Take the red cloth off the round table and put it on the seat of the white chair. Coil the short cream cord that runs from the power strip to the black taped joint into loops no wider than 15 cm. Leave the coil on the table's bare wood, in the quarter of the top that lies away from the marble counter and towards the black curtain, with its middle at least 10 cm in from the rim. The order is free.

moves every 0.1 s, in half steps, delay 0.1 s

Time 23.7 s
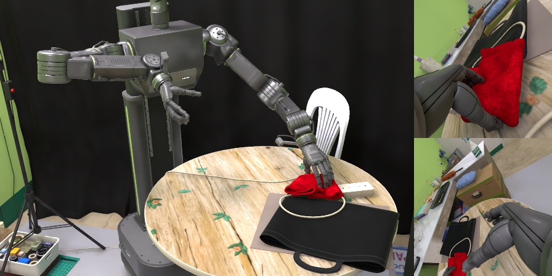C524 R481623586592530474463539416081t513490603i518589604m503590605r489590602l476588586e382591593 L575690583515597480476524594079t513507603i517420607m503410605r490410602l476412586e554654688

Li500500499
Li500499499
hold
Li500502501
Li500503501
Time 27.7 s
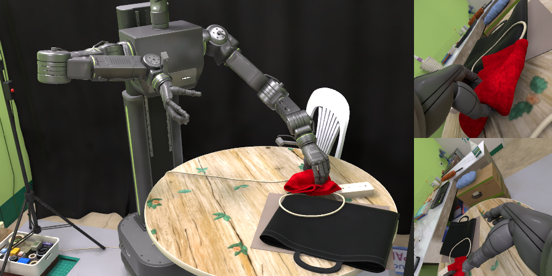C524 R481623586592530474463539416081t513490603i518589604m503590605r489590602l476588586e382591593 L575690583515597480476524594023t513482605i518445606m503448607r490454603l476459592e554654689

Lt505459480i499523490m501513493r500501500
Lt505461480
hold
Li500522491m501514494r500503499l500501499
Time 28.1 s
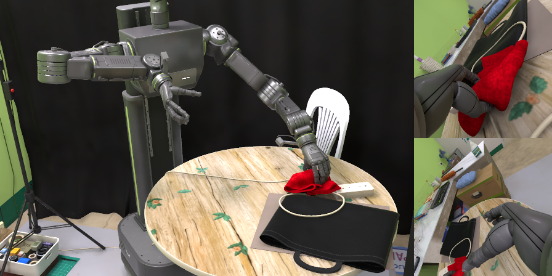C524 R481623586592530474463539416081t513490603i518589604m503590605r489590602l476588586e382591593 L575690583515597480476524594013t511474603i516448605m502449606r489453603l477454591e554654689

Lm501515494r500504499l500502499
Lt506464480i500523490l500502500
Lt506463480i501524490m502516493r501504499
L500502502502500500500i500524490
L500502502l500501500
Lr500504499
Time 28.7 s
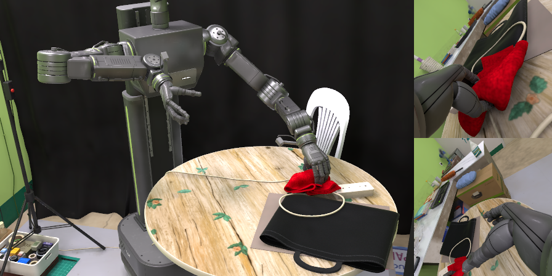C524 R481623586592530474463539416081t513490603i518589604m503590605r489590602l476588586e382591593 L575690583515597480476523594013t512474604i517448606m505449606r489454603l477455592e554654688

Lm499516493l500501500
hold
hold
Lt506462479i499524489l500501500
Lr501503499
